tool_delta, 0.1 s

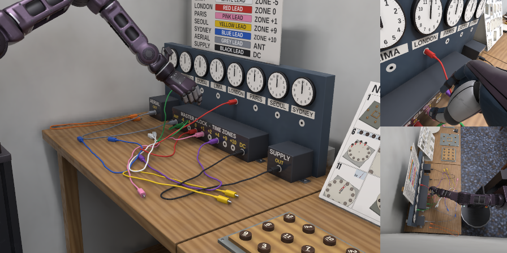R 8 355 1359, 28 86 43, 81 3 -59, 16, tips 12 19 105, 13 60 105, 6 36 62, -8 34 56, -18 32 50. Base. Camera 492, 0 31 95, 100 0 0

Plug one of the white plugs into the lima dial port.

R467501519502499471499t500500500i500500500m500500500r500500500l500500500 B500500500
